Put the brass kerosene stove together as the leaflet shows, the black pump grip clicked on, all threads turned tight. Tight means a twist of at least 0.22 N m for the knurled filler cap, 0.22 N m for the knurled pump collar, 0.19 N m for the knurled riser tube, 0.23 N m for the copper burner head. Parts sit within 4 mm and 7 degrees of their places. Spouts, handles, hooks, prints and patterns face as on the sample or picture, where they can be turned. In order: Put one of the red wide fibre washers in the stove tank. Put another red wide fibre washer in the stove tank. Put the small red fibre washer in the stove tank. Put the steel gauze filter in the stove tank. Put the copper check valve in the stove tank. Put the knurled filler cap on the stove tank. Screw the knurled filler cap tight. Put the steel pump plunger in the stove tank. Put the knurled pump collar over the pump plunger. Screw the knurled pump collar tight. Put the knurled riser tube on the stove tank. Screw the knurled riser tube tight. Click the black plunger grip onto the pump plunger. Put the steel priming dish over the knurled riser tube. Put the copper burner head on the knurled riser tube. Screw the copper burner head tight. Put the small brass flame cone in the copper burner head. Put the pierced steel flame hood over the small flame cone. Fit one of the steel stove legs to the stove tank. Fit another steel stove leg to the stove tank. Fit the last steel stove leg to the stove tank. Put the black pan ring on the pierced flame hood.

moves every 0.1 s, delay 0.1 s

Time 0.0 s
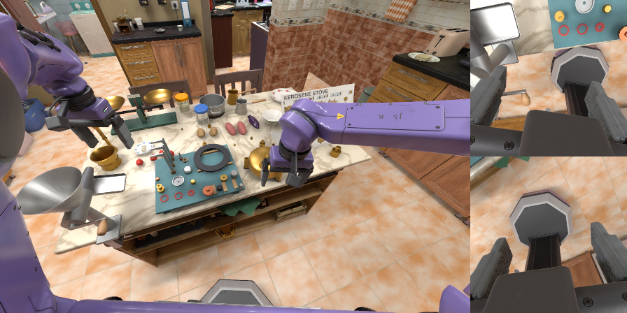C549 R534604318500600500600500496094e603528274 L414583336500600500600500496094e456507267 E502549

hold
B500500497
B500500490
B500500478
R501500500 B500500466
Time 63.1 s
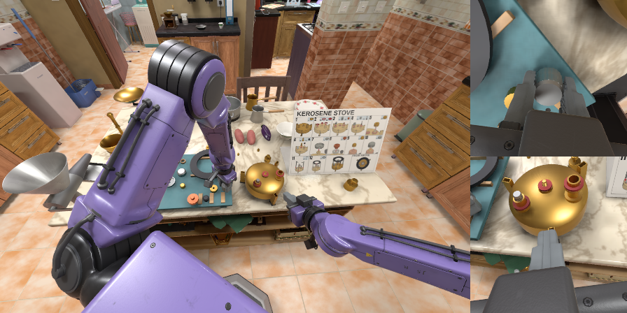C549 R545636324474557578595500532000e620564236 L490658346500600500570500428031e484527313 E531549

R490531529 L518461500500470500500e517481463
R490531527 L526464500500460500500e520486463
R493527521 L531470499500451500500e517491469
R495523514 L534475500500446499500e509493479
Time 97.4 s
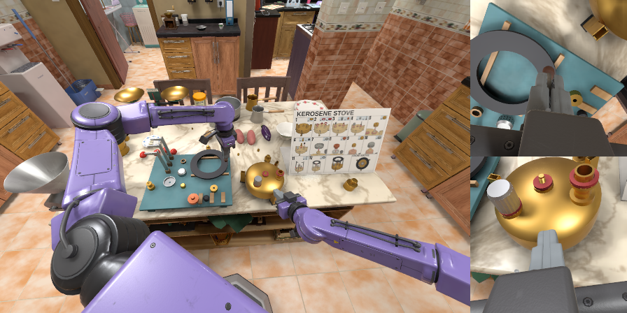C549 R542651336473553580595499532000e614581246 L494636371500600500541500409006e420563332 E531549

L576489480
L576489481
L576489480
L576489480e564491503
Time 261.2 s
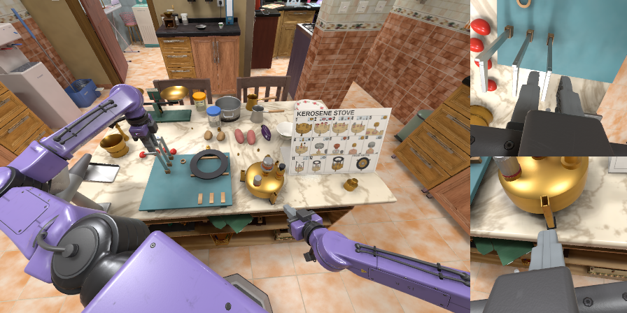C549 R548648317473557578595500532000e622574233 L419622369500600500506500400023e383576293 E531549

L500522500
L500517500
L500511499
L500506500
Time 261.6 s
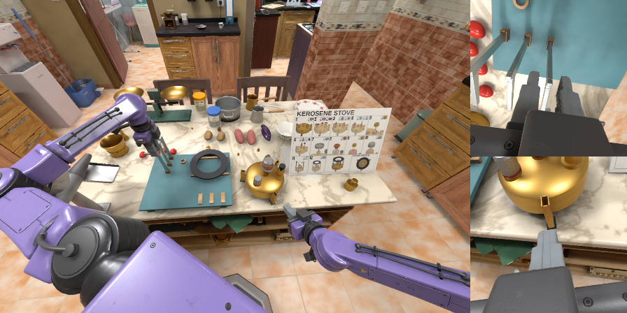C549 R548648317473557578595500532000e622574233 L419629369500600500506500400023e383577293 E531549

hold
hold
hold
L501500500500500500477
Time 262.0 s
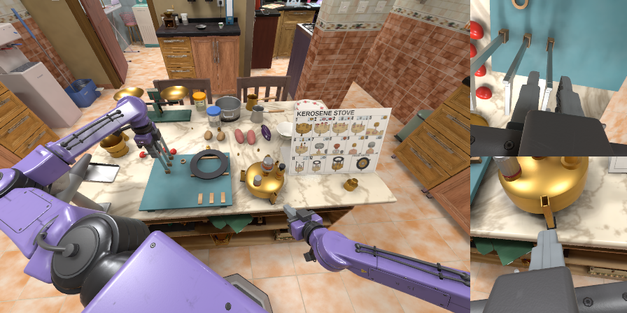C549 R548648317474557578595500532000e622574233 L419630369500600500506500400023e383577293 E531549

hold
hold
hold
hold
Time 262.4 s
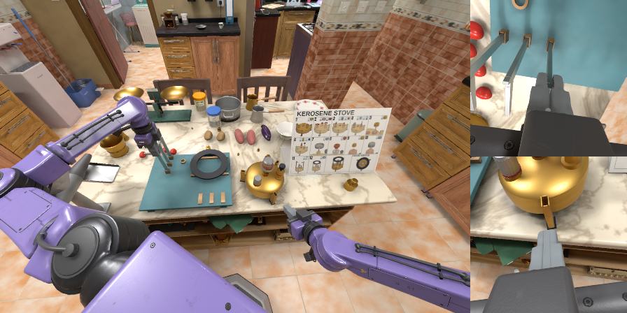C549 R548648317474557578595500532000e622574233 L419630369500600500506500400005e383577293 E531549

hold
L500491500
L499481499
L500467500
L503458499
L516455500500497500500
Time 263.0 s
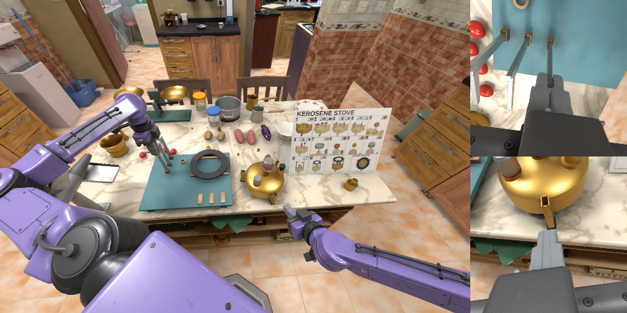C549 R548648317474557577595500532000e622574233 L419626368500600500506500400005e383577293 E531549

L531458501499495500500
L549469503499492500500
L562481504499490501500
L570491505499488501500
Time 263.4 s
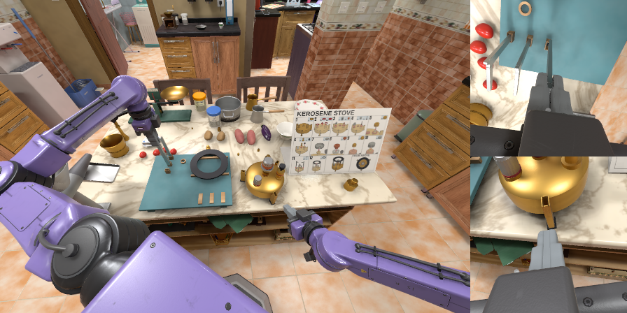C549 R548648317474557578595500532000e622575233 L426614369500600500510500400005e385574297 E531549

L574496504500487501500
L576499504500487500500
L577500504500487500500
L577501504500487500500
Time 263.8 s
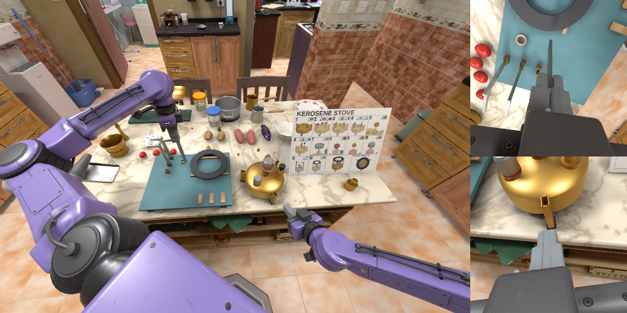C549 R548648317474557578595500532000e622574233 L447612370499600499522500403005e392570309 E531549

L577501504499487500500
L577501504500487500500
L577500504500487500500
L577500504500487500500e555488535
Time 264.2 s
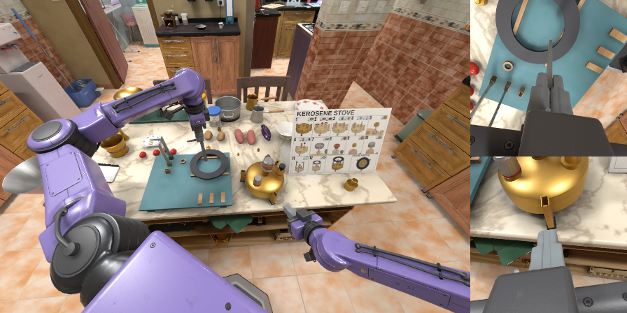C549 R548648317474557578595500532000e622574233 L469612372498600498535499406005e404566322 E531549

L577500505500487500500e559489532
L577501505500487500500e563491529
L577501505500487500500e566492525
L577500504500487500500e568492520
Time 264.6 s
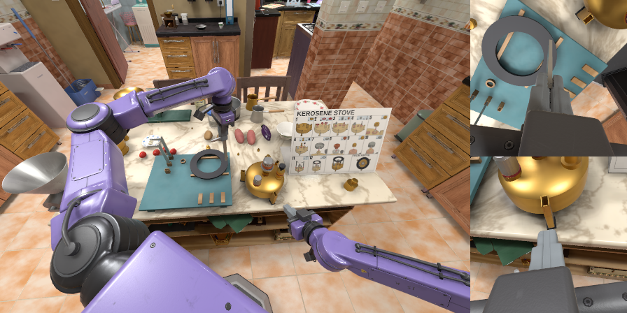C549 R548648317474557578595500532000e622574233 L492612373498600498547499412005e421562332 E531549

L577500504500487500500e570493515
L577500504500487500500e574494510
L577501505501487501500e577495504
L576501505501487501500e579498498
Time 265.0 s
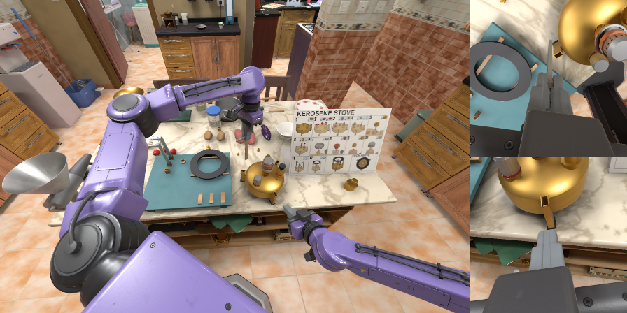C549 R548648317474557578595500532000e622574233 L515612374497600496559499419005e442560338 E531549

L575502505501487501500e581501491
L570504504501488500500e579504486
L562507504500490500500e577510481
L547511503501492500500
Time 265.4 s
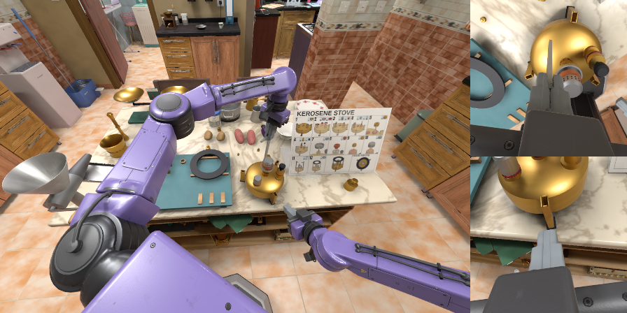C549 R548648317474557578595500532000e622574233 L537613375496600496569500428005e466560336 E531549

L532513502
L517511502501497500500
L507507502
hold
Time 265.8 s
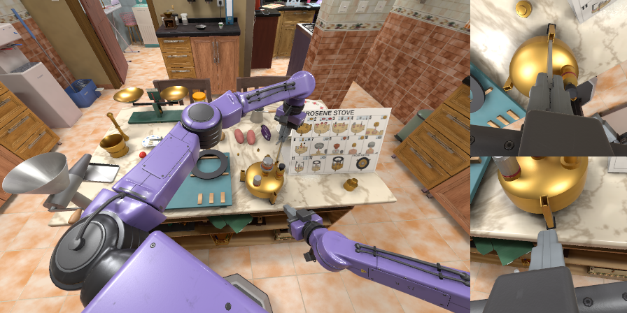C549 R548648317473557578595500532000e621575233 L550617376496600496574500432005e481563331 E531549

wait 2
L500499500
hold
L500501500
L500503500
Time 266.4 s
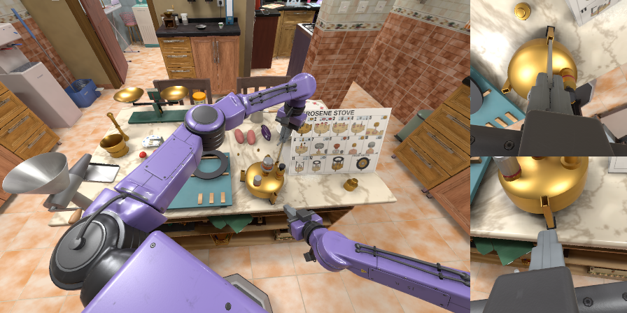C549 R548648317473557578595500532000e622575233 L550618376496600496574500433005e483564331 E531549

L500506499
L499507499
L499507500
L499507500
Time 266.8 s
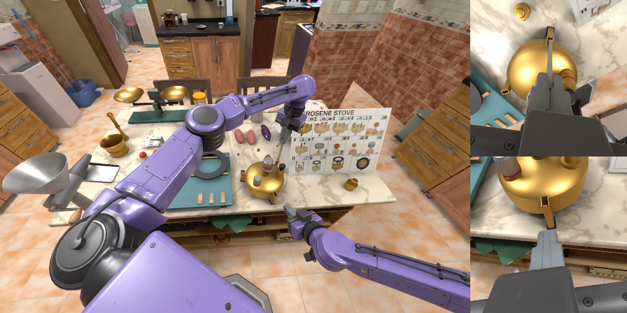C549 R548648317473557578595500532000e622575233 L550619376496600496574500433005e483564331 E531549

L500507500
L500507500
L500507500
L500507500
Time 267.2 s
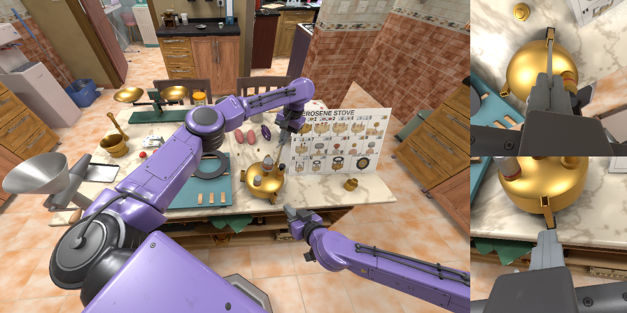C549 R548648317473557578595500532000e622575233 L550621376496600496574500433005e483565331 E531549

L500507500
L500507500
L500507500
L500507499
